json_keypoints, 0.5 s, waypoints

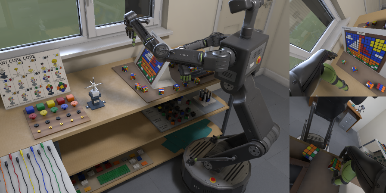R 368 11 39, 0 0 -100, -88 47 0, 29, tips 16 17 107, 16 78 108, 6 43 74, -10 40 66, -22 39 59. L 652 256 338, 0 -1 -100, -67 74 -1, 96, tips 15 12 123, 21 -106 124, 4 -106 125, -13 -107 122, -28 -104 102. Base. Camera -529 1457 1086, 54 -61 -58, -73 -68 3
{"right": {"points": [367.8, 11.4, 158.7, 389.1, -0.2, 38.6, 346.0, 22.9, 38.7], "thumb": [16.0, 16.5, 106.9], "index": [16.2, 77.7, 107.6], "middle": [6.5, 43.2, 73.7], "ring": [-9.9, 40.2, 66.0], "little": [-21.6, 38.9, 59.5]}, "left": {"points": [651.2, 256.7, 458.4, 612.5, 298.4, 337.8, 690.7, 212.8, 338.9], "thumb": [15.1, 12.0, 123.1], "index": [21.1, -105.7, 124.2], "middle": [4.0, -106.2, 125.3], "ring": [-12.5, -106.9, 121.5], "little": [-28.1, -104.4, 102.2]}, "base": [0.0, 0.0, 0.000]}

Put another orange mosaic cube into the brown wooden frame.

{"right": {"points": [367.4, 12.1, 149.6, 387.3, 1.6, 29.7, 348.2, 22.3, 29.5], "thumb": [16.5, 22.5, 106.3], "index": [16.7, 71.6, 107.6], "middle": [6.5, 43.5, 73.5], "ring": [-9.9, 40.3, 65.9], "little": [-21.4, 38.8, 59.4]}, "left": {"points": [651.3, 256.3, 458.4, 612.6, 298.1, 337.9, 690.8, 212.5, 338.9]}, "base": [0.1, 0.0, 0.000]}
